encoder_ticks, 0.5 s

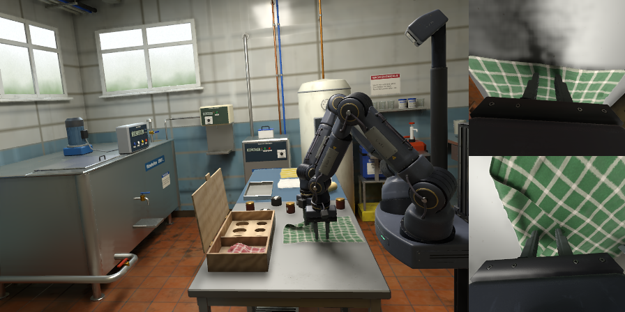R joints -4 39 -1 112 -36 35 -3, 423 -176 883, 0 0 -100, -61 79 0, 31. L joints -36 50 -11 110 3 24 -65, 384 -30 885, -1 -21 -98, 100 -1 0, 29. Torso joints 562. Base. Camera 468 1398 1433, 16 -98 -15, -99 -15 -8
2001,2497,2042,3327,1636,2447,2014,31,1638,2613,1928,3305,2087,2325,1310,29,562,0,0,2048

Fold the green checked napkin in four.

2002,2523,2030,3324,1625,2420,2022,28,1650,2637,1933,3301,2086,2303,1305,29,561,0,0,2048
